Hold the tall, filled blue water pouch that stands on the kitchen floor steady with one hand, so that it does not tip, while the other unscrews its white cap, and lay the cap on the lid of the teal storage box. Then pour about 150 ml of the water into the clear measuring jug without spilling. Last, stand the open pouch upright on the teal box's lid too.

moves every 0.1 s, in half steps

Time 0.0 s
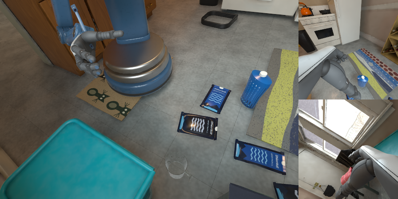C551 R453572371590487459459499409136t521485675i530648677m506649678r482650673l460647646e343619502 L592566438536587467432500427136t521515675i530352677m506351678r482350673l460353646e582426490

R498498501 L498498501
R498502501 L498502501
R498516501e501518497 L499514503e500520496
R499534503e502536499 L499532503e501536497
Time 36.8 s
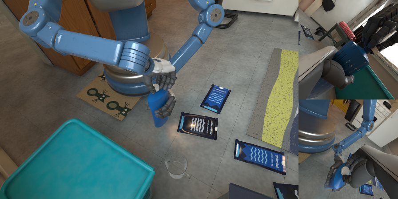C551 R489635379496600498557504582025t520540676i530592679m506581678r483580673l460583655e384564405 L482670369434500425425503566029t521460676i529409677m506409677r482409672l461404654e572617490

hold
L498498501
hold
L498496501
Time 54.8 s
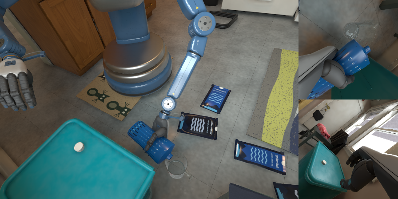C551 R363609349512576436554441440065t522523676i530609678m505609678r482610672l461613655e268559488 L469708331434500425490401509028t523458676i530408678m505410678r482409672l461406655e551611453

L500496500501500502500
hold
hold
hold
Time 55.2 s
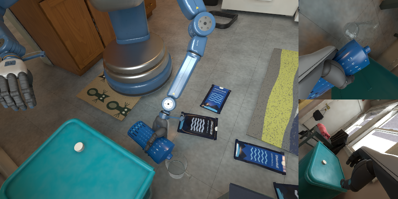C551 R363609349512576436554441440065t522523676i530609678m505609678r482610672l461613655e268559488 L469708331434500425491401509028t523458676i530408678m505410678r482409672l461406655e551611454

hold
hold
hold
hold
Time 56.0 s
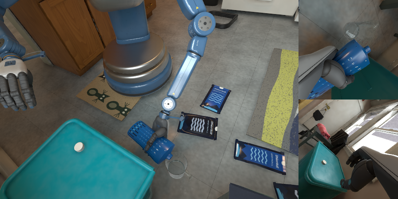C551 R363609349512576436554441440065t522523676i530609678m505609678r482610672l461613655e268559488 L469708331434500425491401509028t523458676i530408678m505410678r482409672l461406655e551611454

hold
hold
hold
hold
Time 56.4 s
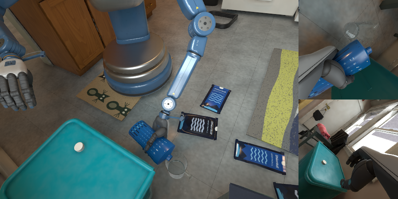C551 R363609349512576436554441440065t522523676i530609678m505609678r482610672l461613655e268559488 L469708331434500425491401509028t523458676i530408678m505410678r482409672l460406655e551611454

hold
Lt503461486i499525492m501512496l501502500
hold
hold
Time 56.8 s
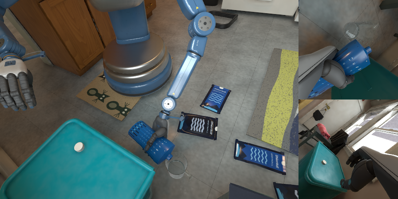C551 R363609349512576436554441440065t522523676i530609678m505609678r482610672l461613655e268559488 L469708331434500425491401509028t523458676i530408678m506410678r482409672l461406655e551611454

hold
hold
hold
hold
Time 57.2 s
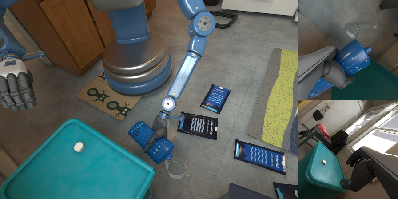C551 R363609349512576436554441440065t522523676i530609678m505609678r482610672l461613655e268559488 L469708331434500425491401509028t523458676i530408678m506410678r482409672l461406655e551611454

hold
hold
hold
hold
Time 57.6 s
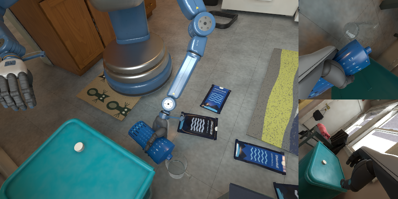C551 R363609349512576436554441440065t522523676i530609678m505609678r482610672l461613655e268559488 L469708331434500425491401509028t523458676i530408678m506410678r482409672l461406655e551611454

hold
hold
hold
hold
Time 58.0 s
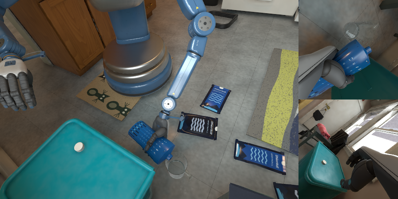C551 R363609349512576436554441440065t522523676i530609678m505609678r482610672l461613655e268559488 L469708331434500425491401509028t523458676i530408678m506410678r482409672l461406655e551611454

hold
hold
hold
hold
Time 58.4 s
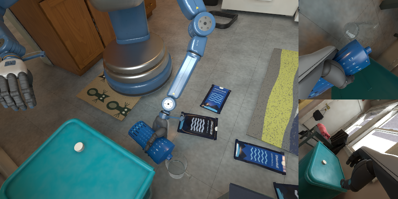C551 R363609349512576436554441440065t522523676i530609678m505609678r482610672l461613655e268559488 L469708331434500425491401509028t523458676i530408678m506410678r482409672l461406655e551611454

hold
hold
hold
hold
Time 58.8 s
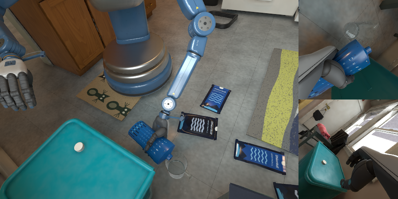C551 R363609349512576436554441440065t522523676i530609678m505609678r482610672l461613655e268559488 L469708331434500425491401509028t523458676i530408678m506410678r482409672l461406655e551611454

hold
hold
hold
hold
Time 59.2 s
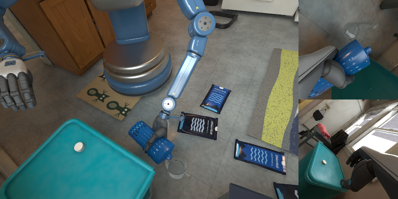C551 R363609349512576436554441440065t522523676i530609678m505609678r482610672l461613655e268559488 L469708331434500425491401509028t523458676i530408678m506410678r482409672l461406655e551611454

hold
hold
hold
hold
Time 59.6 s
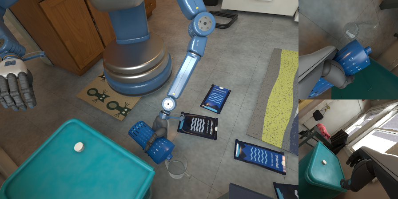C551 R363609349512576436554441440065t522523676i530609678m505609678r482610672l461613655e268559488 L469708331434500425491401509028t523458676i530408678m506410678r482409672l461406655e551611454

hold
hold
hold
hold
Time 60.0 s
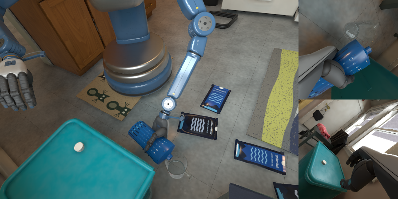C551 R363609349512576436554441440065t522523676i530609678m505609678r482610672l461613655e268559488 L469708331434500425491401509028t523458676i530408678m506410678r482409672l461406655e551611454

hold
hold
hold
hold
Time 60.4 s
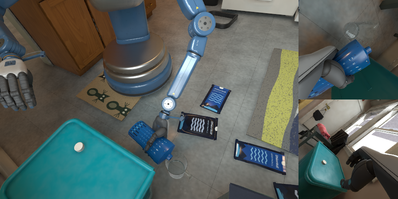C551 R363609349512576436554441440065t522523676i530609678m505609678r482610672l461613655e268559488 L469708331434500425491401509028t523458676i530408678m506410678r482409672l461406655e551611454

hold
hold
hold
hold
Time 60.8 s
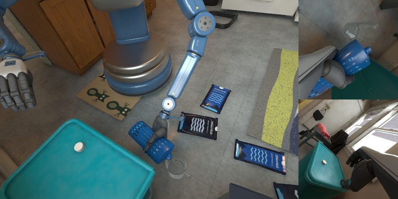C551 R363609349512576436554441440065t522523676i530609678m505609678r482610672l461613655e268559488 L469708331434500425491401509028t523458676i530408678m506410678r482409672l461406655e551611454

hold
hold
hold
hold
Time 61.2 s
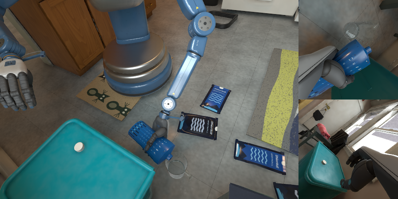C551 R363609349512576436554441440065t522523676i530609678m505609678r482610672l461613655e268559488 L469708331434500425491401509028t523458676i530408678m506410678r482409672l461406655e551611454

hold
hold
hold
hold
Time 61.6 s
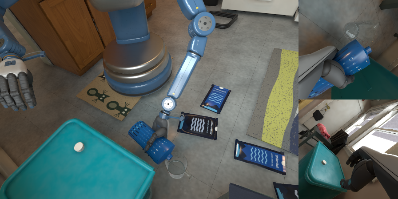C551 R363609349512576436554441440065t522523676i530609678m505609678r482610672l461613655e268559488 L469708331434500425491401509028t523458676i530408678m506410678r482409672l461406655e551611454

hold
hold
hold
hold
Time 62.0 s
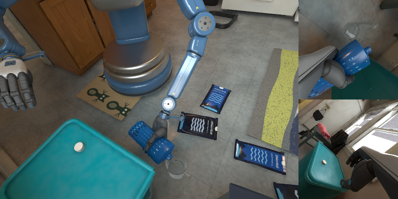C551 R363609349512576436554441440065t522523676i530609678m505609678r482610672l461613655e268559488 L469708331434500425491401509028t523458676i530408678m506410678r482409672l461406655e551611454

hold
hold
hold
hold
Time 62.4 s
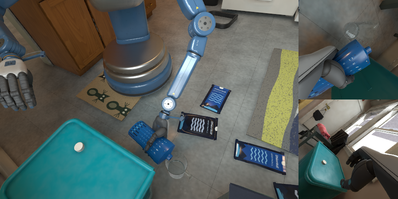C551 R363609349512576436554441440065t522523676i530609678m505609678r482610672l461613655e268559488 L469708331434500425490401509028t523458676i530408678m506410678r482409672l461406655e551611454

hold
hold
hold
hold
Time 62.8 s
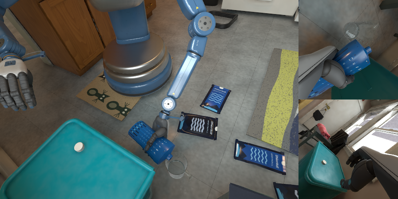C551 R363609349512576436554441440065t522523676i530609678m505609678r482610672l461613655e268559488 L469708331434500425490401509028t523458676i530408678m506410678r482409672l461406655e551611454

hold
hold
hold
hold
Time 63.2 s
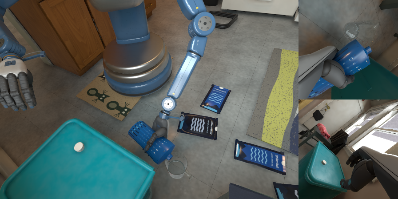C551 R363609349512576436554441440065t522523676i530609678m505609678r482610672l461613655e268559488 L469708331434500425491401509028t523458676i530408678m506410678r482409672l461406655e551611454

hold
hold
hold
hold
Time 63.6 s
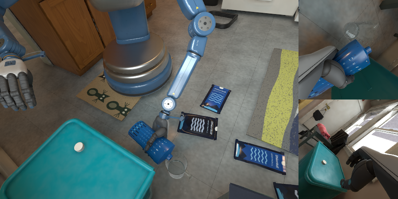C551 R363609349512576436554441440065t522523676i530609678m505609678r482610672l461613655e268559488 L469708331434500425490401509028t523458676i530408678m506410678r482409672l461406655e551611454

hold
hold
hold
hold
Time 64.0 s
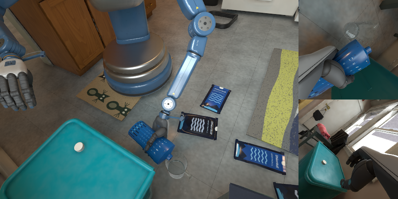C551 R363609349512576436554441440065t522523676i530609678m505609678r482610672l461613655e268559488 L469708331434500425491401509028t523458676i530408678m506410678r482409672l461406655e551611454

hold
hold
L500492500498500496500
L500486500495500493500
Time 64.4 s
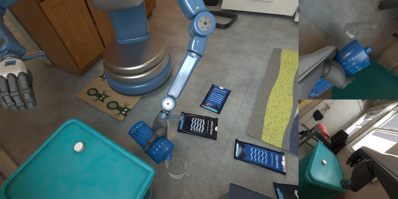C551 R363609349512576436554441440065t522523676i530609678m505609678r482610672l461613655e268559488 L469707331434500425489401510028t523458676i530408678m506410678r482409672l461406655e551611454

L502476499490500487500
L503470501486500482500
L502460499482500479500
L500454500480500478500
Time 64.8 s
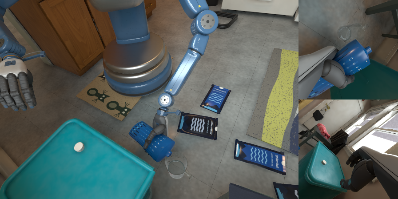C551 R363609349512576436554441440065t522523676i530609678m505609678r482610672l461613655e268559488 L470701331434501425475406521028t523458676i530408678m506410678r482409672l461405655e555609454

L496442500477500477500
L494432501478500479500
L491418500478500479500
L489408500478500479500e522484499
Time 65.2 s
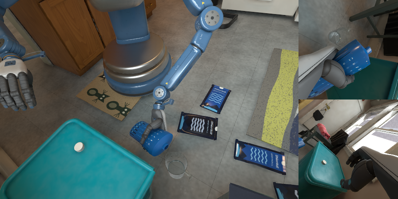C551 R363609349512576436554441440065t522523676i530609678m505609678r482610672l461613655e268559488 L468686331434500425459416536028t523458676i530408678m506410678r482409672l461405655e559606454

L486402502476502480500e520486500
L487400501474502481500e518482496
L484398503474502481500e516480491
L486398504477500482500e516480491
